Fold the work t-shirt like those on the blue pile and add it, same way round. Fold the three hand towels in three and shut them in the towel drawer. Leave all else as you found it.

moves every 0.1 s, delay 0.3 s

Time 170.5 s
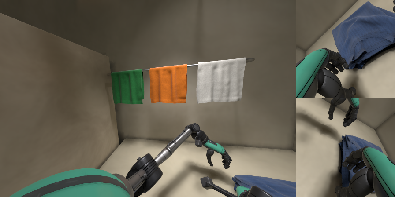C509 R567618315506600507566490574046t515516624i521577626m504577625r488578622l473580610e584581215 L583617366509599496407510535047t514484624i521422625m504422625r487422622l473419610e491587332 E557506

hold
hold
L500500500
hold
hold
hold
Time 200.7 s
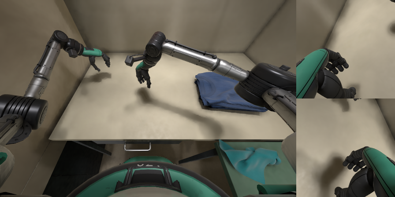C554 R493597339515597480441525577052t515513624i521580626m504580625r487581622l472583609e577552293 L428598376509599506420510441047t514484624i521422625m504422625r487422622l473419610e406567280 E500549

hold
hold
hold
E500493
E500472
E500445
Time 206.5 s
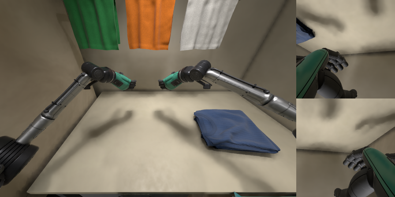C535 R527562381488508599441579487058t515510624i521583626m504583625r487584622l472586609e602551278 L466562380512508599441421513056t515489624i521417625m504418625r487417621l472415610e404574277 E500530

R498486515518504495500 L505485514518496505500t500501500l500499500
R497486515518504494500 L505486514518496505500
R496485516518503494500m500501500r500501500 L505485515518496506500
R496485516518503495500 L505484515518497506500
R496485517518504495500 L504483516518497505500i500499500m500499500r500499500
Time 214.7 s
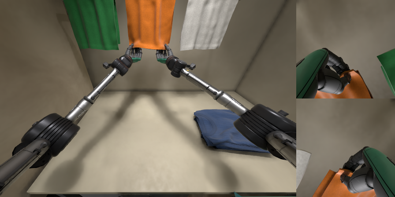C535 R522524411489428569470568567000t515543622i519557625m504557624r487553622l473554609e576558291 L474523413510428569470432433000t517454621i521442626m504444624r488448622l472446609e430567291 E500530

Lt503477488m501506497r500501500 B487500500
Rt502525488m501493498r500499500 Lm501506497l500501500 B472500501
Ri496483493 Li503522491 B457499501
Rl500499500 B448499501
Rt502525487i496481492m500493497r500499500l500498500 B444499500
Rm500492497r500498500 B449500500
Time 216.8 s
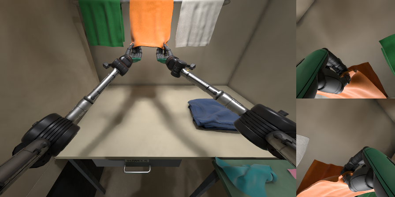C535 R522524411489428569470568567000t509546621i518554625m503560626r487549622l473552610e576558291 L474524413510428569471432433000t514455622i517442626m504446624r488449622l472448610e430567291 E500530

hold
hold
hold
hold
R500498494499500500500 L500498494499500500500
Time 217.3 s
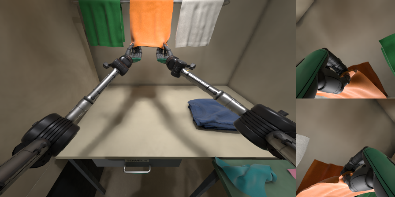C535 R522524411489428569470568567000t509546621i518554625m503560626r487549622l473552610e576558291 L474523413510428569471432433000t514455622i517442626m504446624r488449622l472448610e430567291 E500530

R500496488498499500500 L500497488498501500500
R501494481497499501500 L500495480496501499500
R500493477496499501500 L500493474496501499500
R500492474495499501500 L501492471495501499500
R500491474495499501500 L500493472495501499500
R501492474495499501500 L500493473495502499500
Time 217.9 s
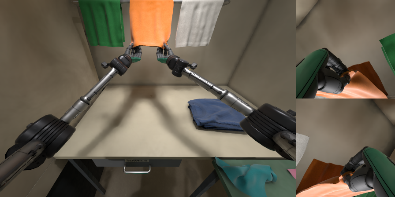C535 R522523407489430570469570565000t509546621i518554625m503560626r487549622l473552610e581557290 L474523408510430571470430436000t514455622i517442626m504446624r488449622l472448610e426567290 E500530

R501492475495498501500 L500493473495502499500
R501491475495498501500 L501492473496501499500
R500491474495499501500 L501492473496501499500e489501495
R500491474495499501500 L500491473495501499500e490500495
R500492474495499501500 L500491473495502499500
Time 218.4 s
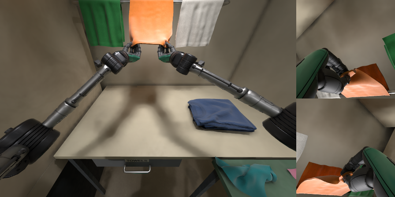C535 R523520394489437576466575557000t509546621i518554625m503560626r487549622l473552609e591552285 L475520395511437577467425443000t514455621i517442626m504445624r488449622l472447610e416568286 E500530

R501491474496499500500 L500491473495502499500
R501491474496499500500 L501492473495501499500
R501491474495498501500 L501490473495501499500
R501490474494499502500 L500490473495501499500
R501490474494499502500 L500490473494501499500
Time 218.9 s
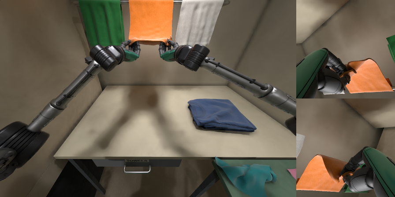C535 R523516381488443582465579550000t509546621i518554625m503560626r487549622l473552609e599548281 L475516381512444582465421451000t514455621i517442626m504445624r488449622l472447610e410567284 E500530

R501490474494499501500 L501491473494501499500
R501490474494499501500 L501490474494501499500
R501490474494499502500 L501490474494501499500
R502489474493499502500 L501490474493501498500e501494503
R501490474493499501500 L501490474493501498500
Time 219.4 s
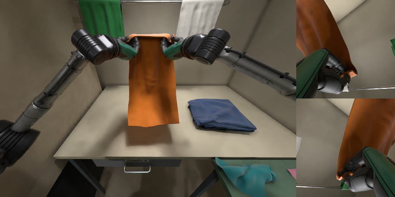C535 R524512367487452587462583541000t509546621i518554625m503560627r487550622l473552610e604543277 L475512367513452587462417459000t514455621i517442626m504445624r487449622l472447610e406564283 E500530

R501489474494499501500 L502489474494501498500
R501489474494499502500 L501489474494501499500
R502489474493499502500 L501489474494501499500
R502489474493499502500 L501489474493500499500
R502489474494499501500 L502489474493500498500
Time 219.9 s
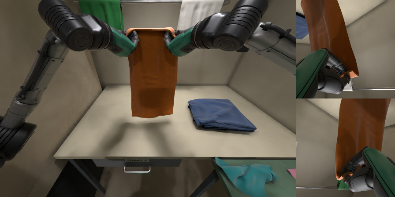C535 R524507354486462591460586530000t509546621i518554625m503560627r487550622l473552610e607538273 L476507354514462591460414470000t514454621i517442626m504445624r487449622l473447610e406560284 E500530

R502490475494499501500 L502490476494501498500
R501492479495500501500 L501491480495501499500
R501493485496500501500 L500493486496501499500
R500496492 L500496492
hold
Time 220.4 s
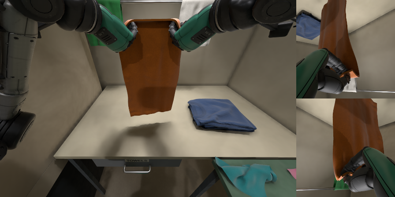C535 R525503341485472595457588519000t509546621i518553625m503560627r487550622l472552610e609534270 L477503340514472595457412480000t514454621i517442626m503445624r487449622l473447610e408553287 E500530

hold
hold
hold
hold
R500499500
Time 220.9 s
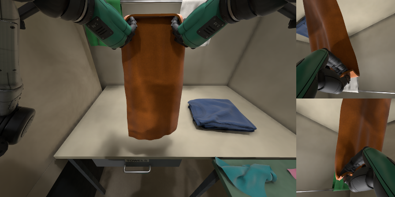C535 R525501337485475596457589516000t509546621i518553625m503560627r487550622l472552610e609532270 L477501337515475596456412484000t514454621i517442626m503445624r487449622l472447610e409551288 E500530

L501499500
hold
R501499499
hold
R500499499
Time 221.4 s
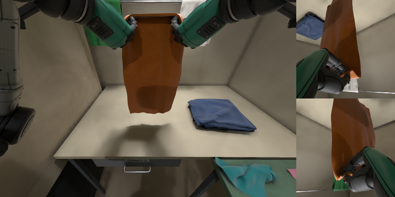C535 R525501337485475596457589516000t509546621i518553625m503560627r487550622l472552610e609532270 L477501337515475596456412483000t514454621i517442626m503445624r487449622l473447610e409551288 E500530

hold
hold
hold
hold
hold
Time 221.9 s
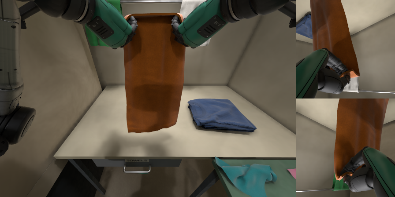C535 R525501337485475596457589516000t509546621i518553625m503560627r487550622l472552610e609532270 L478501337515475596456412483000t514454621i517442626m503445624r487449622l473447610e409551288 E500530

hold
hold
hold
hold
hold
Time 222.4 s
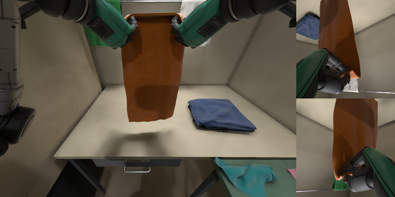C535 R525501337485475596457589516000t509546621i518553625m503560627r487550622l472552610e609532270 L478501337515475596456412483000t514454621i517442626m503445624r487449622l473447610e409551288 E500530

hold
hold
hold
hold
hold
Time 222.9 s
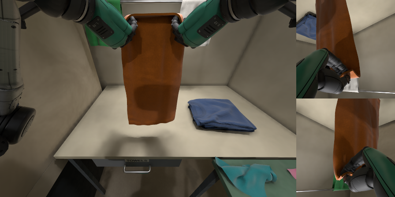C535 R525501337485475596457589516000t509546621i518553625m503560627r487550622l472552610e609532270 L478501337515475596456412484000t514454621i517442626m503445624r487449622l473447610e409551288 E500530

hold
hold
hold
hold
hold
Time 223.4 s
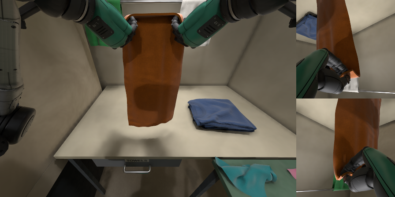C535 R525501337485475596457589516000t509546621i518553625m503560627r487550622l472552610e609532270 L478501337515475596456412483000t514454621i517442626m503445624r487449622l473447610e409551288 E500530

hold
hold
hold
hold
hold
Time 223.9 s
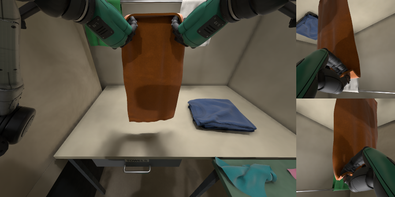C535 R525501337485475596457589516000t509546621i518553625m503560627r487550622l472552610e609532270 L478501337515475596456412483000t514454621i517442626m503445624r487449622l473447610e409551288 E500530

hold
hold
hold
hold
hold
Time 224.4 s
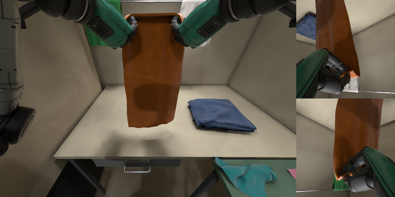C535 R525501337485475596457589516000t509546621i518553625m503560627r487550622l472552610e609532270 L478501337515475596456412484000t514454621i517442626m503445624r487449622l473447610e409551288 E500530

hold
hold
hold
hold
hold
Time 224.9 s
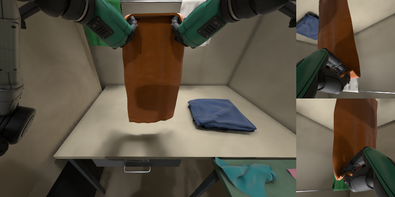C535 R525501337485475596457589516000t509546621i518553625m503560627r487550622l472552610e609532270 L478501337515475596456412483000t514454621i517442626m503445624r487449622l473447610e409551288 E500530

hold
hold
hold
hold
hold
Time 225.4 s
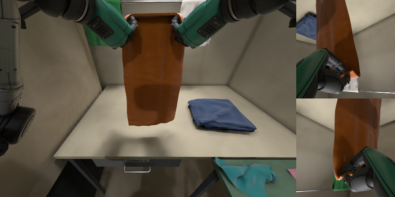C535 R525501337485475596457589516000t509546621i518553625m503560627r487550622l472552610e609532270 L478501337515475596456412484000t514454621i517442626m503445624r487449622l473447610e409551288 E500530

hold
hold
hold
hold
hold
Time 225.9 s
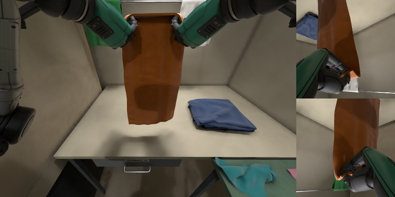C535 R525501337485475596457589516000t509546621i518553625m503560627r487550622l472552610e609532270 L478501337515475596456412484000t514454621i517442626m503445624r487449622l473447610e409551288 E500530

hold
hold
hold
hold
hold
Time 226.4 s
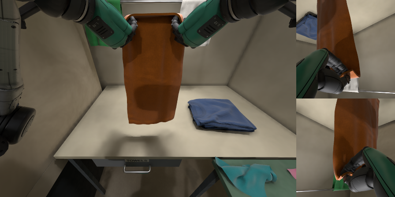C535 R525501337485475596457589516000t509546621i518553625m503560627r487550622l472552610e609532270 L478501337515475596456412483000t514454621i517442626m503445624r487449622l473447610e409551288 E500530

hold
hold
hold
hold
hold
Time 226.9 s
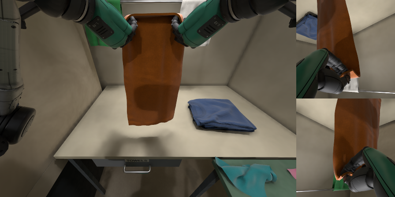C535 R525501337485475596457589516000t509546621i518553625m503560627r487550622l472552610e609532270 L478501337515475596456412484000t514454621i517442626m503445624r487449622l473447610e409551288 E500530

hold
hold
hold
hold
hold
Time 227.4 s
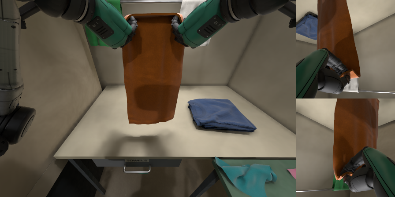C535 R525501337485475596457589516000t509546621i518553625m503560627r487550622l472552610e609532270 L478501337515475596456412484000t514454621i517442626m503445624r487449622l473447610e409551288 E500530

hold
hold
R501500507498500501500 L500500507498500500500
R502499516496500501500 L501500515496500499500
R502500526493500502500 L502500526493500498500e512497506
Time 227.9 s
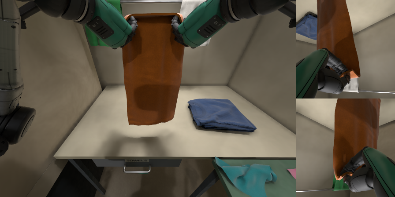C535 R525501337485475596457589516000t509546621i518553625m503560627r487550622l472552610e609532270 L478501337515475596456412483000t514454621i517442626m503445624r487449622l473447610e409551288 E500530

R503501532492500502500 L503501532492499498500
R504502535491500502500 L503502535491499498500
R504503536491500502500 L503502535491500498500
R504503534491500502500e486495512 L503503535491500498500
R504504534491500502500e485494512 L503504534490500498500
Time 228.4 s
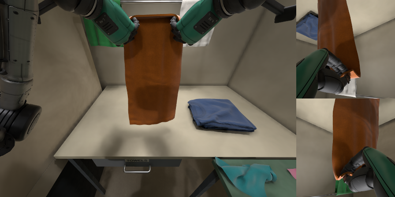C535 R526501346486483598455589509000t509546621i518553625m503560627r487550622l472552610e606532274 L478501346514483598455411491000t514454621i517442626m503445624r487449622l473447610e413549290 E500530

R504505534491501503500e485495512 L503505534490500498500
R504508534490501503500 L503506534490500498500
R504507535490500502500 L503508535490500497500
R504506535490500502500 L503506535491499497500
R504509534490501503500 L503509534491499497500
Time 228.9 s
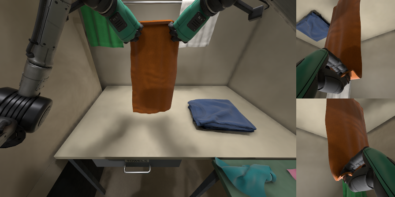C535 R528504364487499599452587495000t508546621i518553625m503560626r487550622l472552610e598530280 L480504364513500599452413506000t514454621i517442626m503445624r487448622l472447610e420544293 E500530

R504510532491502503500 L504509533491498497500
R505511531491502503500t510524488i502483493 L504511532491498498500
R505513531492502503500 L503513532491498498500
R504517530491502503500 L503517530491498497500
R504521527490503503500 L502520527490498497500
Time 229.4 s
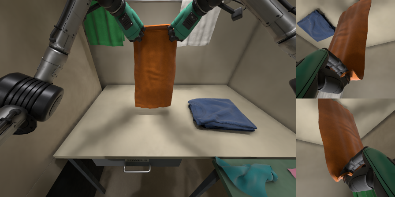C535 R530508382488516598448583480000t508546621i518553625m503560626r487550622l472552610e586526287 L482508382512516598447417520000t514454621i517442626m503445624r487448622l472447610e431537295 E500530

R503525515489503503500 L501525516490498496500
R502528503489503504500 L500529503490497496500
R501530491491503504500 L499531491490497496500
R501529483492502504500e522517498 L499529483491498495500
R502528479492502504500 L499528479491498496500
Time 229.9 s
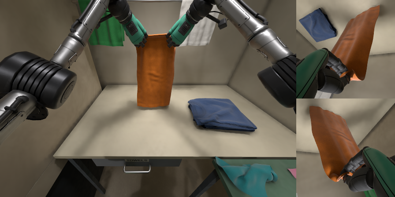C535 R531519395490533594443575468000t508546621i518553625m503559626r487551623l472553610e572523291 L484519395510533594443424532000t514454621i517442626m503445624r487448622l472447610e443527295 E500530

R502526477491503504500 L498526477491497497500
R501526475490503503500 L498525476491497497500
R501523475490503503500 L498524475491497496500e481521498
R501522474491503503500 L498523474491497496500e480519497
R501521472491503503500 L498522472490497497500
